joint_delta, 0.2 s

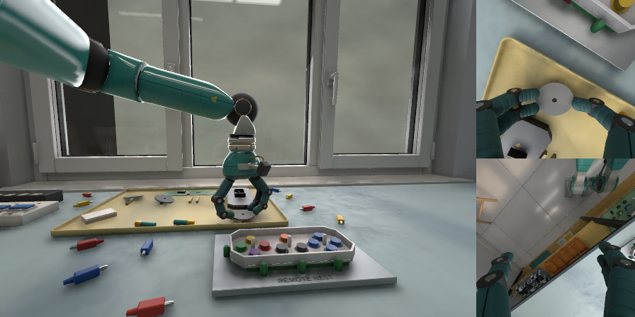R joints 137 102 -72 133 123 -100 -25, 347 -270 237, 0 0 -100, 0 100 0, 126, tips 0 -75 146, 12 74 147, -12 74 147. L joints 105 81 -81 108 -89 75 -153, 510 277 10, 1 -1 -100, -91 41 -1, 44, tips 0 31 130, 12 -30 131, -12 -30 131. Torso joints 316. Base. Head 34 6. Camera 163 52 181, 82 56 -10, 56 -83 0

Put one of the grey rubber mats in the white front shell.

L508505506502508511499485t500495499i500504499m500504499 B500500500
